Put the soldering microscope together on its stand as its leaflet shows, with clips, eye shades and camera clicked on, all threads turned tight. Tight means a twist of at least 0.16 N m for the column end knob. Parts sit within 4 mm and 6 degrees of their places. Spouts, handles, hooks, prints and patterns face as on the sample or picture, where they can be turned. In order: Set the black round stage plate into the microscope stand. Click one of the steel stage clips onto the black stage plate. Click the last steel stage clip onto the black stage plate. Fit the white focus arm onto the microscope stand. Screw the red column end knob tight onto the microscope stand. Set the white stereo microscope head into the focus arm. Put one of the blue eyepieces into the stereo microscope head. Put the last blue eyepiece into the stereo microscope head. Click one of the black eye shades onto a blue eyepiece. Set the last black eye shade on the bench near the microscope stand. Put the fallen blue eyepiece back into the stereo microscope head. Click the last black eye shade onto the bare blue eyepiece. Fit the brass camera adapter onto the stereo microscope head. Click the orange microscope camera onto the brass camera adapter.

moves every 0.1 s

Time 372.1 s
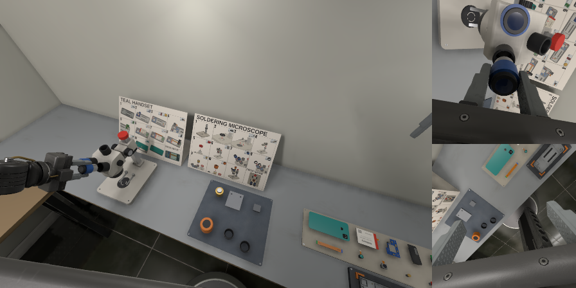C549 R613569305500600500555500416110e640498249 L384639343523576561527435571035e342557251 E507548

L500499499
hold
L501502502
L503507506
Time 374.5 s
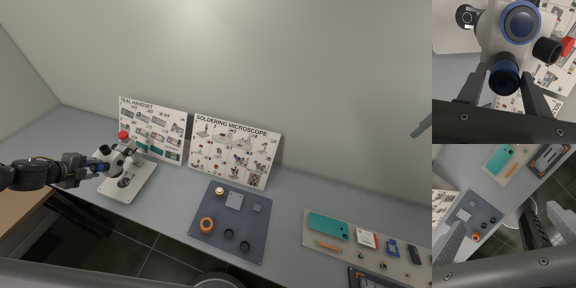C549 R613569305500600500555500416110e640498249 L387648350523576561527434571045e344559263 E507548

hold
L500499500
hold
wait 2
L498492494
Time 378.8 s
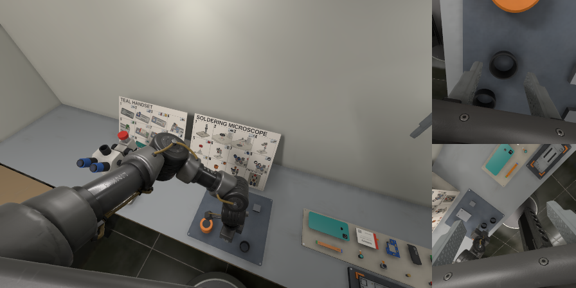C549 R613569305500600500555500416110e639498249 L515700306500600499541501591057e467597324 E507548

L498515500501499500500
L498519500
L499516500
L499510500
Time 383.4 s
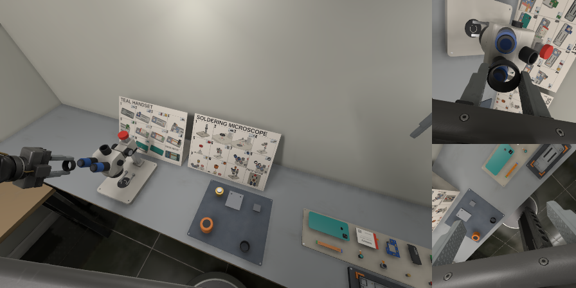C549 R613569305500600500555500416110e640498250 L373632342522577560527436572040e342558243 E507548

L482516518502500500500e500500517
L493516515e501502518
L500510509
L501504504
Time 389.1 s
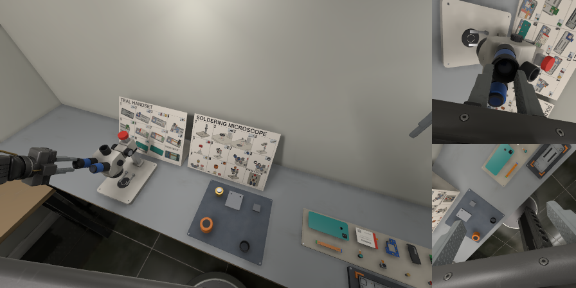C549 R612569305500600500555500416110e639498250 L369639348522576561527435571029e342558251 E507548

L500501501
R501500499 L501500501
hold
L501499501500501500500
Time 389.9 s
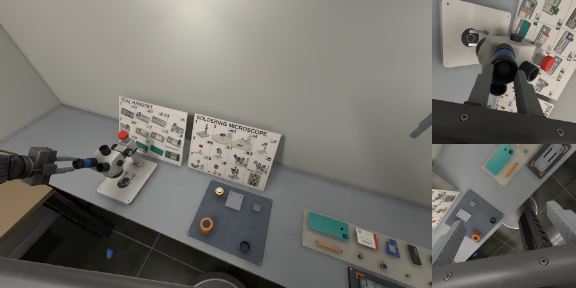C549 R613569305500600500555500416110e640498249 L369638347523576561527435571029e342558250 E507548

L510487485498500501500
L526492484497500501500
L544500486495500502500
L554507489494500502500
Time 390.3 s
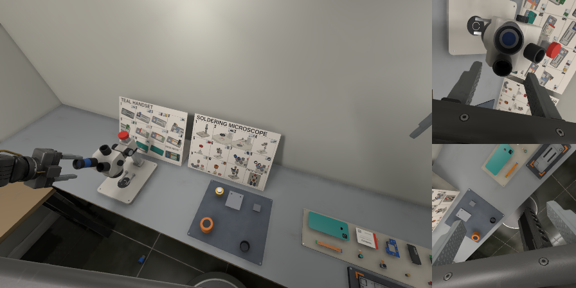C549 R613569305500600500555500416110e640498250 L380636342521579557528439574058e342557249 E507548

L560512492493501503500
L561515492493501503500
L561516492493501503500
L560517490493501502500
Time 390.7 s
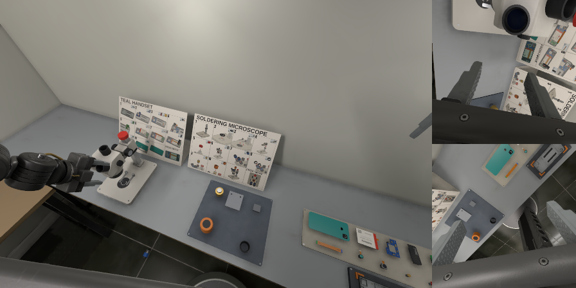C549 R613569305500600500555500416110e640498249 L402641339518585550531447579058e344558264 E507548

L560518490493501502500e522503569
L559518490493500503500e530502577
L559519490494500503500e540503580
R501500501 L559519489493501503500e550506580
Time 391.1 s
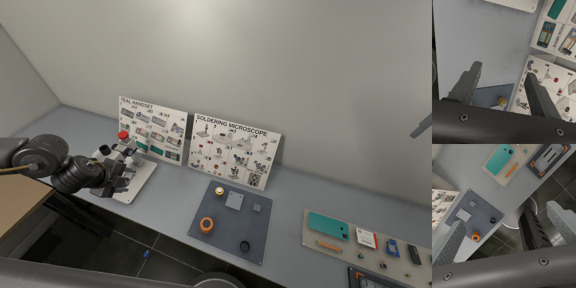C549 R613569305500600500555500416110e640498249 L425648335516589543533455583058e355559292 E507548

L559520487493501502500e561506578
L559520486493501503500e573508577
L558520485493500503500e580509570
L558520484493500503500e588509561
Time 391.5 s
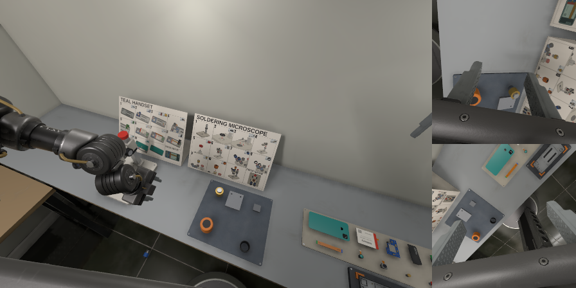C549 R613569305500600500555500416110e640498249 L447656330513593534536464586058e380562320 E507548

L557521483493500502500e588510547
L557522482493501502500
L556522481493501503500
L555521480493501503500
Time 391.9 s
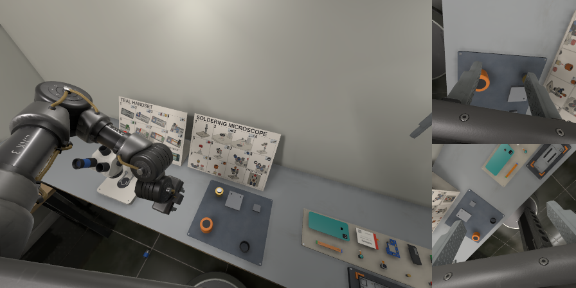C549 R613569305500600500555500416110e639498249 L468664323510596526538473589058e412567335 E507548

L555522478493500502500
L555522478494500502500e569520503
L554524477494500502500e566520498
L554523477493501503500
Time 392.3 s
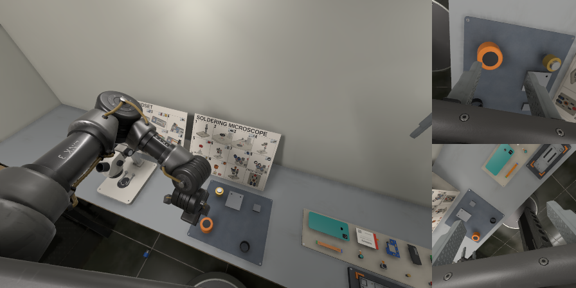C549 R613569305500600500555500416110e640498249 L486672316507598519538480590058e439574338 E507548

L553524476493501503500
L552524475493501502500
L551526474494501502500
L551527474493501502500
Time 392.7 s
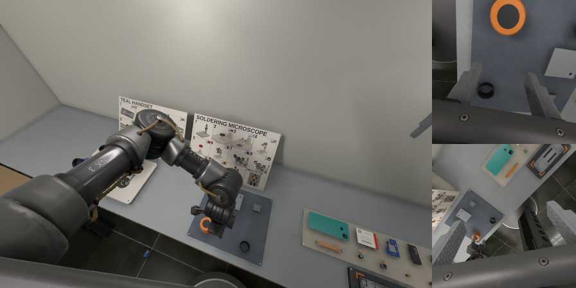C549 R613569305500600500555500416110e639498249 L508683306503600508540491591058e460584332 E507548

L549527475494500502500
L545527477494500502500
L539526479495501501500e531528473
L532525483496501501500e524526474
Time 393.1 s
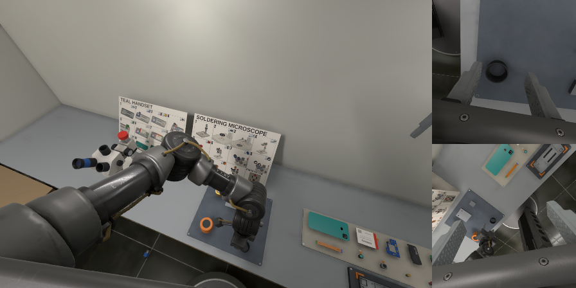C549 R613569305500600500555500416110e639498249 L523691298501600501540499591058e475593322 E507548

L522523488e516524478
L515520492e509522481
L508514496e502517488
hold
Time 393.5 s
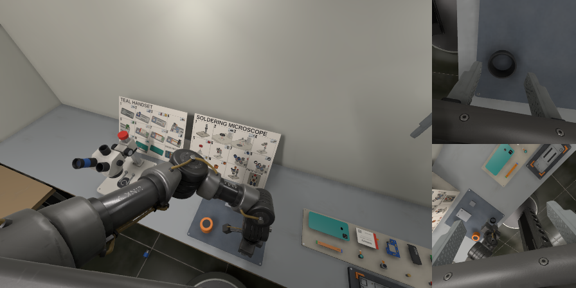C549 R613569305500600500555500416110e639498249 L530699294500600499541501591058e480602315 E507548

L500502500
hold
hold
L498507499
L497514498501499500500e496513493
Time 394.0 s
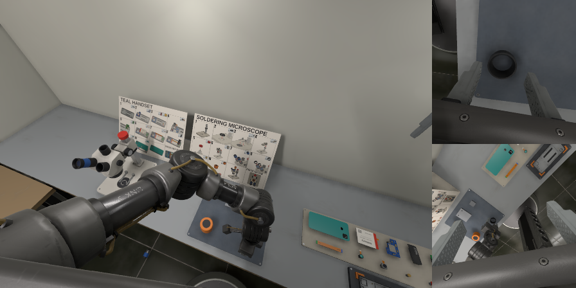C549 R613569305500600500555500416110e639498249 L530700294500600500541500591058e480603314 E507548

L497519498e494517490
L498516499e495516491
L499510500
hold
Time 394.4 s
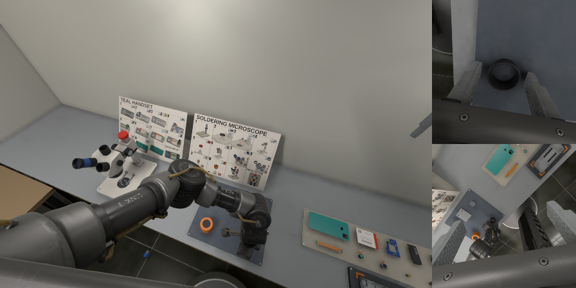C549 R613569305500600500555500416110e640498249 L530706294500600500540500592058e478608311 E507548

hold
L500500500500500500460
L499500500500500500460
L499500500500500500460
hold
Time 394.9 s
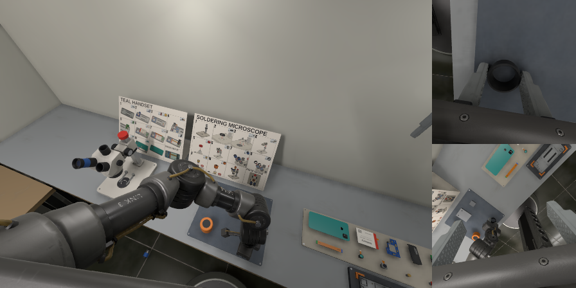C549 R613569305500600500555500416110e639498249 L529706294500600500540500592041e478608311 E507548

L500500500500500500460
L500500500500500500490
L500500500500500500490
L500500500500500500490
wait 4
L499490500
L496479502
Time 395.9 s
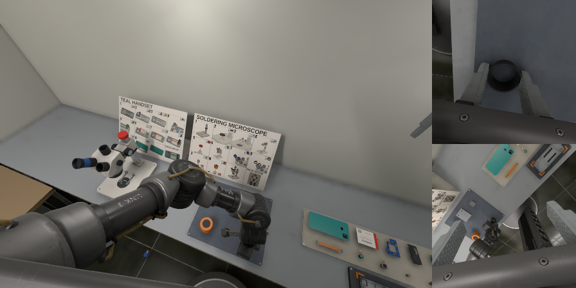C549 R613569305500600500555500416110e639498249 L529706294500600500540500592040e478608311 E507548

L486468508
L473464514
L462464520e466473533
L456466523e462466535
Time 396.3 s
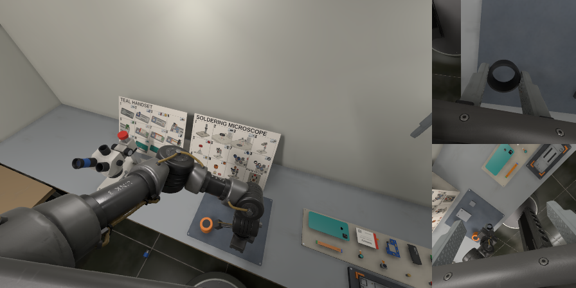C549 R613569305500600500555500416110e639498249 L521693298500600501540499592040e469601321 E507548

L453468524e461459535
L452470523e460461530
L452471523e457464525
L451473522e451468521
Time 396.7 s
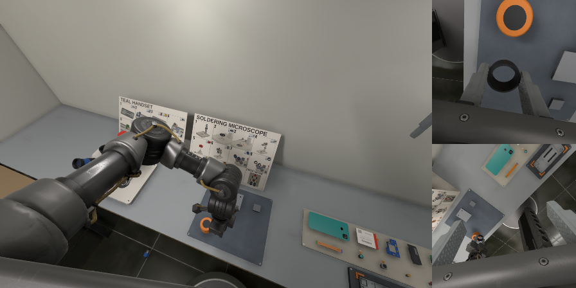C549 R613569305500600500555500416110e640498249 L506683306500600501540499592040e454587332 E507548

L450474522502500499500
L449474522504500499500
L448474523507499498500
L448475522509499497500
